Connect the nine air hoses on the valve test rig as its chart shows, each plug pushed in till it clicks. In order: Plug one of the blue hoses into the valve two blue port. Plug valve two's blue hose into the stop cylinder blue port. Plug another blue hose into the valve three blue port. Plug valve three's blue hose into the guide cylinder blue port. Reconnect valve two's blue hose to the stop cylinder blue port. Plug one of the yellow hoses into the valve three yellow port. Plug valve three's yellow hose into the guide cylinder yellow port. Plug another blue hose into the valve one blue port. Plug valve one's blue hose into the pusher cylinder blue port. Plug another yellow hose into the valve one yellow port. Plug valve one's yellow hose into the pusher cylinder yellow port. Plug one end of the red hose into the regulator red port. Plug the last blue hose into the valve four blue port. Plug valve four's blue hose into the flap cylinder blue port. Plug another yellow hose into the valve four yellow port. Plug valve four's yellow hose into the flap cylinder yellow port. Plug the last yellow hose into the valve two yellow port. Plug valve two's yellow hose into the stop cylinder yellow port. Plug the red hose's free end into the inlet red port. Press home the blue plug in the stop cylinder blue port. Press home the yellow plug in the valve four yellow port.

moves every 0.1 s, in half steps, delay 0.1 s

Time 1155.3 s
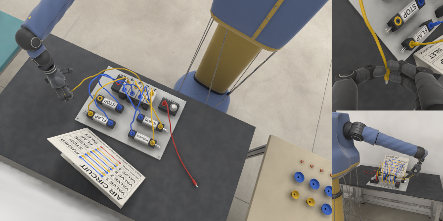C571 R397784369522593470527464410002t500485657i515506661m485514660e439678482

R522470516487528473500
R523474512490528472500
R525476513491526470500
R526478511494526469500
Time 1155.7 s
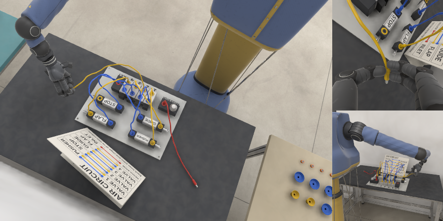C571 R401779371532585458501455411002t500485657i515507661m485514660e440679491

R524478510496526468500
R525480508498524469500
R525484508498524469500
R525486508499522467500
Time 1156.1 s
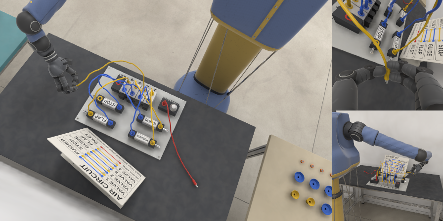C571 R406775373541576449475456414002t500485657i515507661m485514660e442681496

R526488506500522465500
R526490505500520465500
R526490505500518465500
R526490506500518465500
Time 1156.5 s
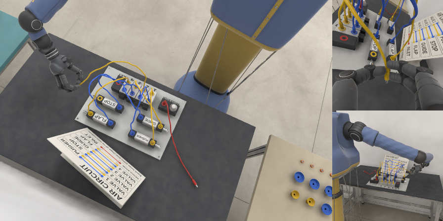C571 R411773373551564442452465419002t500485657i515507661m485514660e444685498

R526494506500518465500
R526494505498518462500
R527496503496516464500
R527500503496516464500
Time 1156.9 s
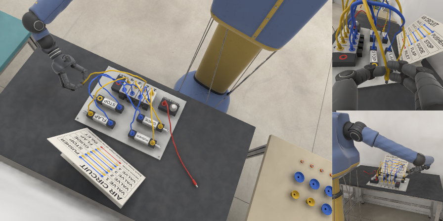C571 R416772374558550435435479427002t500485657i515507661m485514660e446690500

R527502503496514464500
R528502501494514463500
R529504499491514464500
R533510499489514465500
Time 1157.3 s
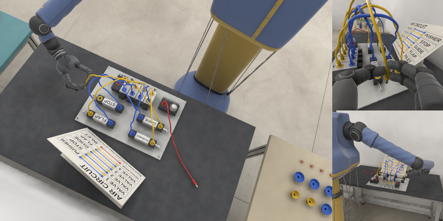C571 R421773374561531427424495435002t500485657i515507661m485514660e451699501

R533510499486514466500
R537516494482514466500
R541522491481514468500
R546536483487508479500
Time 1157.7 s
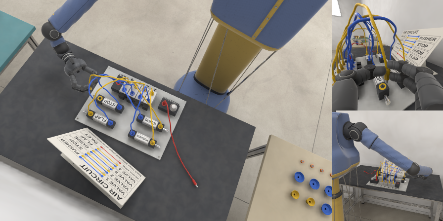C571 R427776373558509419419507442002t500485657i515507661m485514660e459713502

R548544479
R539540475
R527532481498502499500
R515516491
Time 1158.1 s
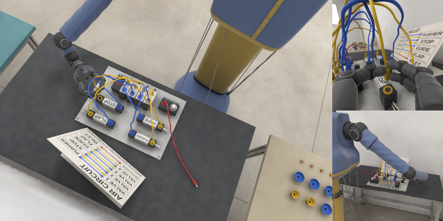C571 R434785368558504418418509443002t500485657i515507661m485514660e464720499

R507504499
hold
hold
hold
hold
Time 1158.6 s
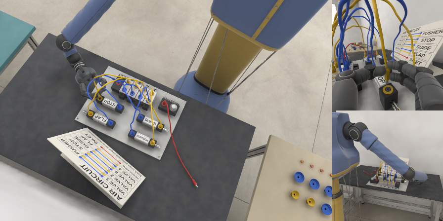C571 R434786368557504418418509443002t500485657i515507661m485514660e464721498

R507496499
hold
hold
hold
hold
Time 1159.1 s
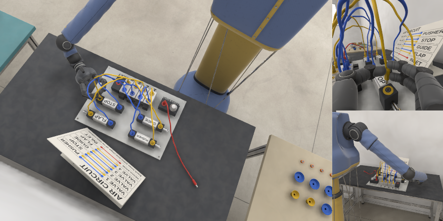C571 R435786368557504418418509443002t500485657i515506660m485514660e464721499

hold
hold
hold
hold
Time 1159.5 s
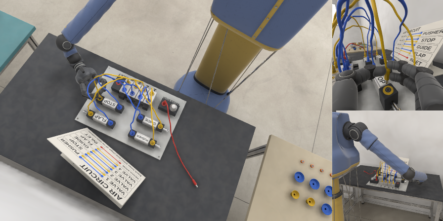C571 R435786368557504418418509443002t500485657i515506660m485514660e465721499

hold
hold
hold
hold
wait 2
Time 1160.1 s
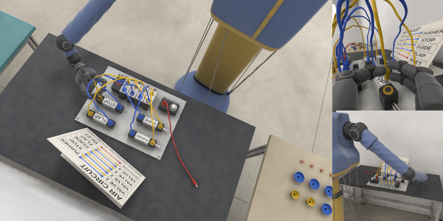C571 R435786368557503418418509443002t500485656i515507661m485514660e465721499

hold
hold
hold
hold
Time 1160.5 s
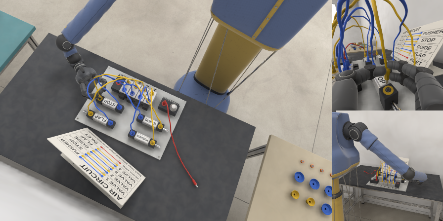C571 R435786368557504418418509443002t500485656i515507661m485514660e465721499

hold
hold
hold
hold
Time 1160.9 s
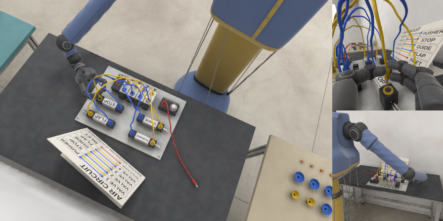C571 R435786368557504418418509443002t500485656i515507661m485514660e465721499

hold
hold
hold
hold
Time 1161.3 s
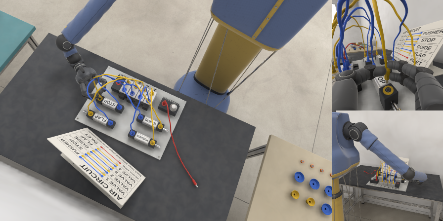C571 R435786368557504418418509443003t500485656i515507661m485514660e465721499

hold
hold
Rt500515492m500485492
Rt500511495i500487492m500488494
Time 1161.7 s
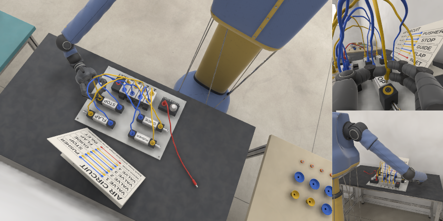C571 R435786368557504418418509443002t500486656i515507661m485514660e465721499

Ri500488493m500489495
hold
Ri500487492m500489495
hold
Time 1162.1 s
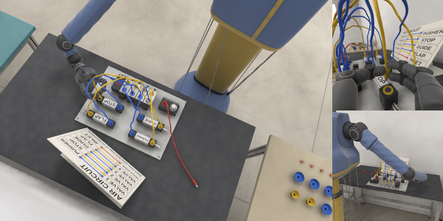C571 R435786368557504418418509443003t500485658i515507662m485513660e465721499

hold
hold
hold
hold
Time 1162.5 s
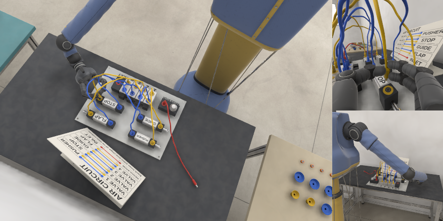C571 R435786368557504418418509443003t500485658i515508662m485512660e465721499

hold
hold
Rt500514492i500485490m500488493
hold
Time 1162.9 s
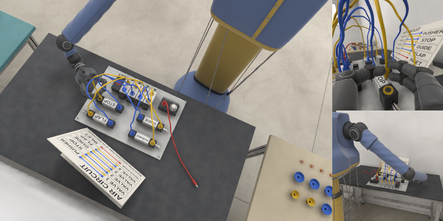C571 R435786368557504418418509443003t500485658i515508662m485512660e465721499

Rt500513493i500486491m500489494
Rt500514492i500485490m500488493
Rt500513493i500486491m500489494
Rt500514492i500485490m500488493
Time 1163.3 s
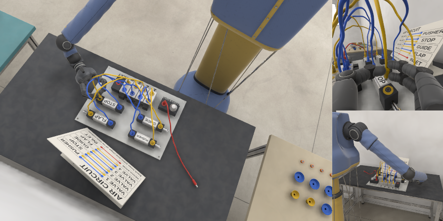C571 R435786368557504418418509443003t500485658i515507662m485512660e464721499

hold
R504496500503500503500t500513493i500487491m500489494
R504498500508500512500
R504498502512500518500
R503498503512500523500e491478527
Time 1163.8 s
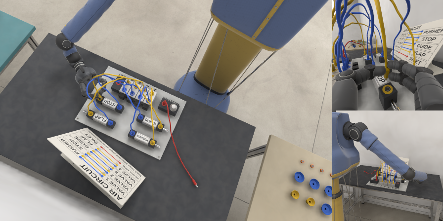C571 R435786368557512418418506444003t500485658i515507662m485512660e465720502

R501498503514500523500
R503500503514500523500
R501498503514500523500
R501498503514500523500
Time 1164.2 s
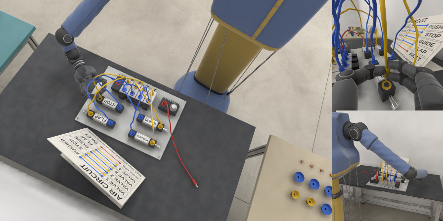C571 R434787368554528420418498444003t500485658i515507662m485512660e464716509

R502498501513500521500
R502498501508500512500
hold
hold
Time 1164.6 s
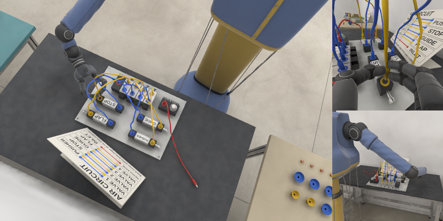C571 R434788368551538423418494443003t500485658i515507662m485512660e463713511

hold
hold
R504498500492500499500
R504500500484500496500
R504500500483500495500i500486491
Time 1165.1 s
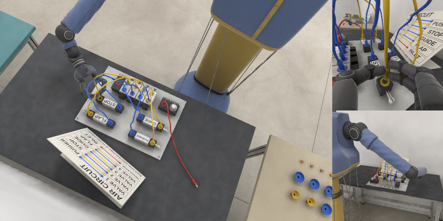C571 R434788368551533421418492443003t500485658i515507662m485512660e464715511

R504500500483500495500
R504500500481500494500
R505500498481500494500
R503500497481500494500
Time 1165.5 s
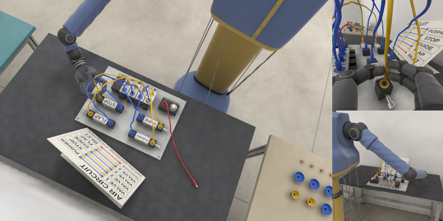C571 R434788368552521417418488445003t500485658i515507662m485512660e466719508

R503500497483500493500
R505500498483500493500
R505500498483500495500
R505502498481500494500
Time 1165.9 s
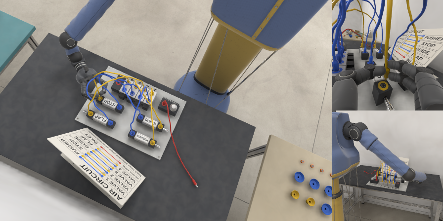C571 R435789367553508416417485446003t500485658i515507662m485512660e466722504

R503500497481500494500
R506500496483500495500
R507500499483500495500
R504500500
